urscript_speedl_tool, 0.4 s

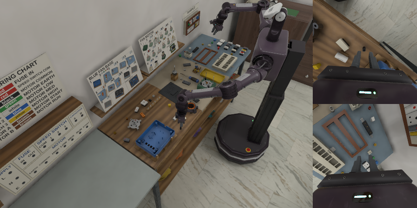R 471 1202 1911, -21 94 26, -35 -32 88, 22. L 103 1362 978, 0 100 0, -14 0 -99, 24. Base. Camera 1440, -5 76 65, 100 6 0

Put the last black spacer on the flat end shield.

speedl(in_tool([0.000, 0.000, 0.000, 0.00, 0.00, 0.00]), a=5) # right
rq_move(203) # right
speedl(in_tool([-0.002, 0.006, 0.031, 0.00, 0.02, 0.00]), a=5) # left
rq_move(200) # left
set_base([0.000, 0.000, 0.000])
